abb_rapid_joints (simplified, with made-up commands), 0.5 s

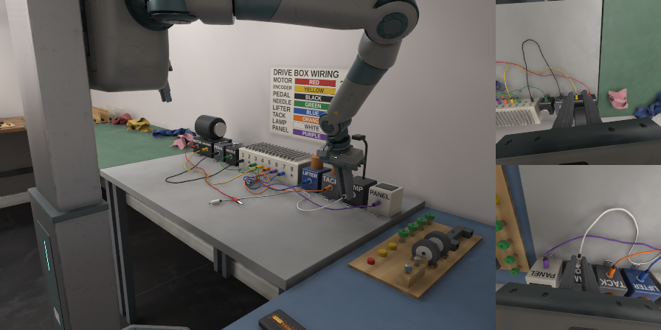R joints 88 44 -139 103 -138 38 -88, 600 -334 55, 35 0 -94, 0 100 0, 13. L joints 101 90 -109 127 -104 74 -136, 451 499 294, 23 2 -97, -9 100 0, 22. Torso joints 875. Base. Camera -338 -924 460, 64 72 -28, 75 -66 0
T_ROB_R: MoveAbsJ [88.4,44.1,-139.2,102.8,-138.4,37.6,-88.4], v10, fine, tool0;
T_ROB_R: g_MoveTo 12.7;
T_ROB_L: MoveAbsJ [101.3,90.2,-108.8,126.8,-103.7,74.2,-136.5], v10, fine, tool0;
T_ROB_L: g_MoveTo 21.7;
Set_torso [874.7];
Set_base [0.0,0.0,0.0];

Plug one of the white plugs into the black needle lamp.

T_ROB_R: MoveAbsJ [85.6,44.6,-136.0,101.3,-138.5,38.7,-90.7], v30, fine, tool0;
T_ROB_R: g_MoveTo 0.0;
T_ROB_L: MoveAbsJ [101.4,90.2,-108.8,126.8,-103.6,74.3,-136.5], v10, fine, tool0;
Set_base [0.0,-0.1,0.0];
